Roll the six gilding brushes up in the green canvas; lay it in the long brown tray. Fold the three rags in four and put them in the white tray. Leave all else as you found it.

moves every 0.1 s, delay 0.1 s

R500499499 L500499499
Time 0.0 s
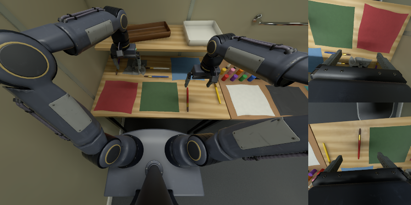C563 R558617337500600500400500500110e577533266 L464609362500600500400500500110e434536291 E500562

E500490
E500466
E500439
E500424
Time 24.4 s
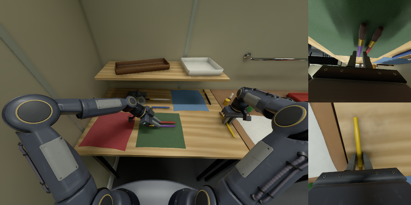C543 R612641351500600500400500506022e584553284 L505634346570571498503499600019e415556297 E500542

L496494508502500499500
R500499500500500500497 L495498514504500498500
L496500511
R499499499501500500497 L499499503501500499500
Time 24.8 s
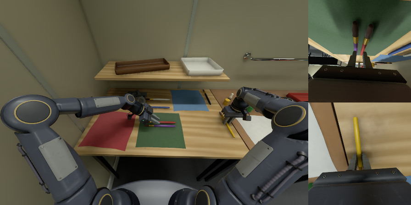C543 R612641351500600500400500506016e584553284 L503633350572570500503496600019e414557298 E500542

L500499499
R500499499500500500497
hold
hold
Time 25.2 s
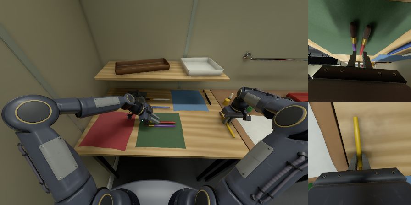C543 R612641351500600500400500506014e584553284 L503633350572569500503496600019e414557298 E500542

L495499521503501499509
R499499499 L491499542505501497500
L490500549506501497500
L492499545506501497500
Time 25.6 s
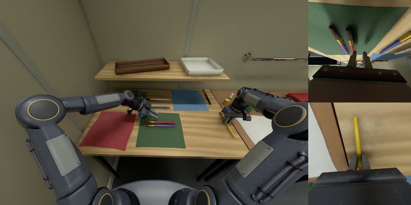C543 R612641351500600500400500506014e584553284 L500633365574567503505490599024e414563305 E500542

L495500539505500498500
L497501532504500498500
L499502525
L499503521502499499500
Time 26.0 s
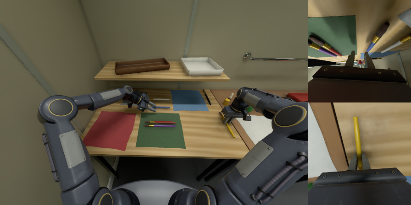C543 R612641351500600500400500506014e584553284 L499634379576565506505485599028e415570312 E500542

L499503517
L499502511501500499500
L499502507
L499501504501500500500
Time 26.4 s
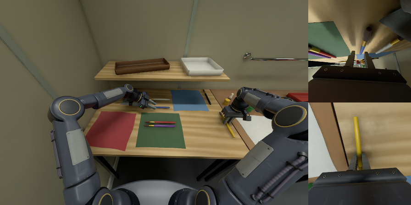C543 R612641351500600500400500506014e584553284 L499635385577564507505483598028e416574316 E500542

hold
hold
L500499499
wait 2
L500501500498500500500
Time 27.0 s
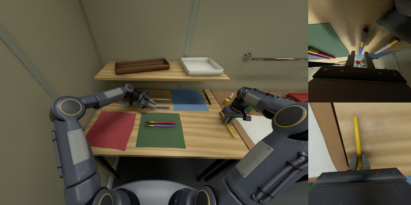C543 R612641351500600500400500506014e584553284 L499635385576564508505483598028e417574316 E500542

L501503501496500501500
L502506502493500502500
L503506503492500503500
L502507502492500503500
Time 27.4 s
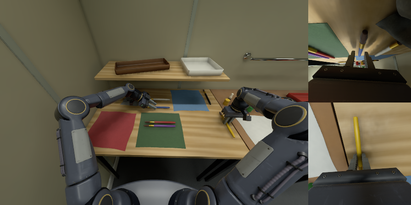C543 R612641351500600500400500506014e584553284 L500638387575567502505492600028e420576319 E500542

L502505501493499502500
L501504501496499501500
L501502501498500501500
hold
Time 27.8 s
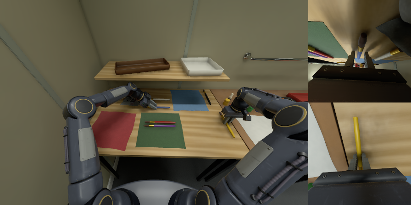C543 R612641351500600500400500506014e584553283 L501640387573568497504499600028e423578322 E500542

L500500499499500500500
L499499499
hold
L499499499500500500497
hold
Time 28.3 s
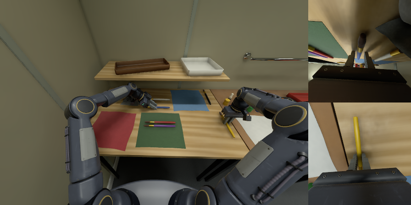C543 R612641351500600500400500506014e584553283 L501640387573568496504500600028e424579322 E500542

hold
hold
L500499500501500500497
hold
L499499499500500500497
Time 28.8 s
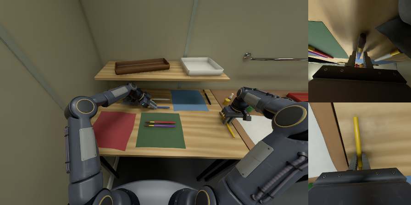C543 R612641351500600500400500506014e584553283 L501640388573569497504500600022e424578322 E500542

hold
L499499499500500500497
hold
L500499499500500500497
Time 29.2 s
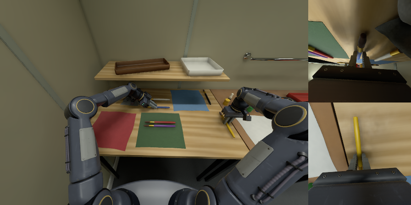C543 R612641351500600500400500506014e584553283 L501640387573569497504500600016e424578322 E500542

hold
L500500499500500499497
hold
hold
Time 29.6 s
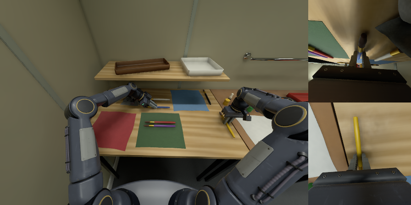C543 R612641351500600500400500506014e584553283 L501640387573568497504500600014e424579322 E500542

hold
R499496499 L499498498501500500500
R498492498500499500500 L499497497
R497486498500498500500 L500495494502500500500
R496483498500497499500 L501494489503500500500
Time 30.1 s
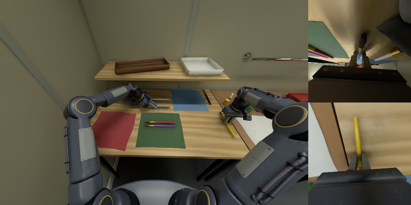C543 R612639350500600500400500505014e583552282 L501639387573568497504499600014e423577321 E500542

R494484497500495499500 L502494482503500500500
R492488497500492500500 L503496476502500500500
R491491496500488500500 L504496472
R489492496500484500500 L505495468
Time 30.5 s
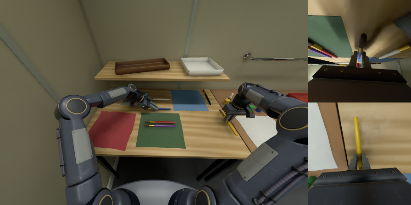C543 R610634350500600500400500498014e582551280 L502638380573568500504496600014e420573317 E500542

R487493495500481500500 L506492466499499500500
R486494495500481500500 L506490466497499500500
R484495495500481500500 L505490466497500500500
R482495494500481500500 L505492466497500500500
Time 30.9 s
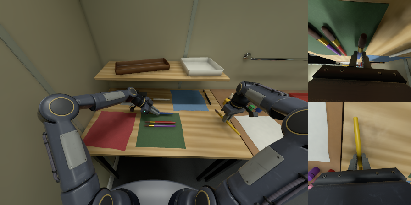C543 R604631348500600500405500469014e581549276 L505634365573568499503498600014e417564307 E500542

R481495493500482500500 L505496466
R479496493500482500500 L504499468
R477497492500481501500 L502501477
R477497492500482501500 L501502488
